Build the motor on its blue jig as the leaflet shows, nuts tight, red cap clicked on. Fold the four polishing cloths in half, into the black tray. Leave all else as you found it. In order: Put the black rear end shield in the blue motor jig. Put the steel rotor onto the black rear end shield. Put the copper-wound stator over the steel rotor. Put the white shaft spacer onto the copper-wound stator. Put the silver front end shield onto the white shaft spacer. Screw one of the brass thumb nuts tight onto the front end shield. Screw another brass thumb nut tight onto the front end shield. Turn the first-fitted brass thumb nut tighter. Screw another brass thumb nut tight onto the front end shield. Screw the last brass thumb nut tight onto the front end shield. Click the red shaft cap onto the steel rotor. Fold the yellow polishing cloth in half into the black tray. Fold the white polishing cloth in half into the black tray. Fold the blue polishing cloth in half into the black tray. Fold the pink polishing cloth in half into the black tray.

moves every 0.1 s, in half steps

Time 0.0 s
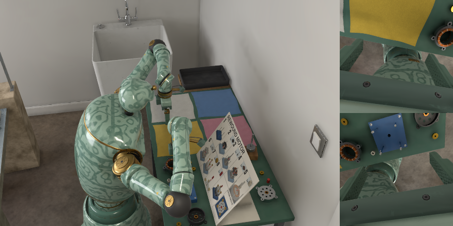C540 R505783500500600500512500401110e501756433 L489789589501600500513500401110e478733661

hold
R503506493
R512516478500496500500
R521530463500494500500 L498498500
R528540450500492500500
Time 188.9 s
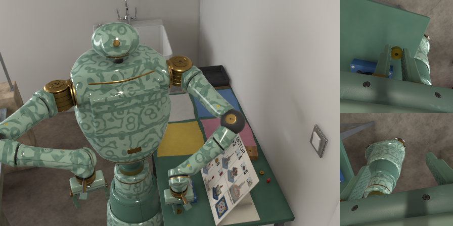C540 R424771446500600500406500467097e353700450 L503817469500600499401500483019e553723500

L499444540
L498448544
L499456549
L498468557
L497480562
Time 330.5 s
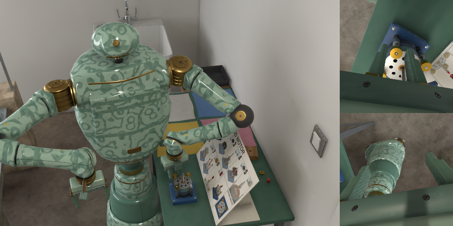C540 R424771446500600500406500467097e353700450 L499813511500600500585500552031e564728514

L500500500500380498500
L500500500500380498500
L500500500500408500500
L500500502500454500500
hold
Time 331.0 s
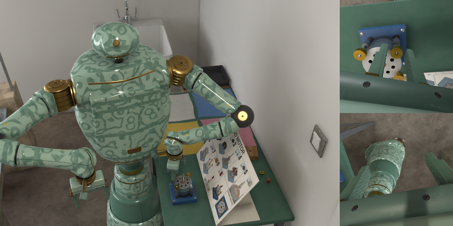C540 R424771446500600500406500467097e353700450 L499813511500600500515500599031e566733520

L498500500
hold
hold
hold
L500498500500500500493
hold
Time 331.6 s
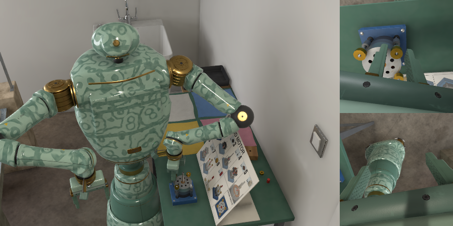C540 R424771446500600500406500467097e353700450 L499813511501600500515500599024e566733520

hold
L500500502500500500493
hold
L498500500500500500493
hold
hold
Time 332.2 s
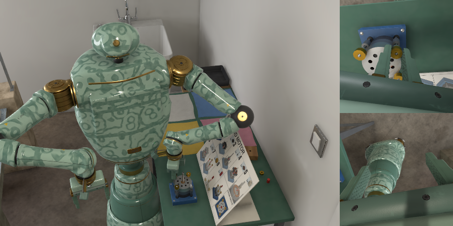C540 R424771446500600500406500467097e353700450 L499813511501600500515500599019e566733520

L500500500500500502504
hold
L500500500500500500500
hold
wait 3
L500500500500518500500
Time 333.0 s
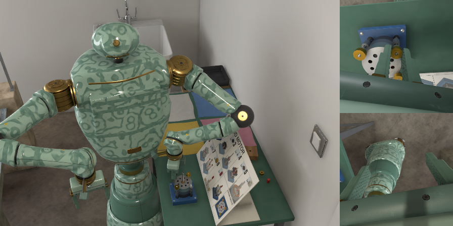C540 R424771446500600500406500467097e353700450 L499813511500600500515500599019e566733520

L500500500500550500500
L500500500498572500500
L500500500498580500500
L500500500500580500500
L500500500500580500500
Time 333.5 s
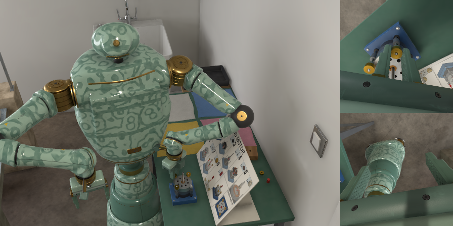C540 R424771446500600500406500467097e353700450 L499813511500600500569500572019e565730516

L500500500498580502500
L500500500498580502500
L500498500498580500500
L500498500500580500500
L500498500500580500500
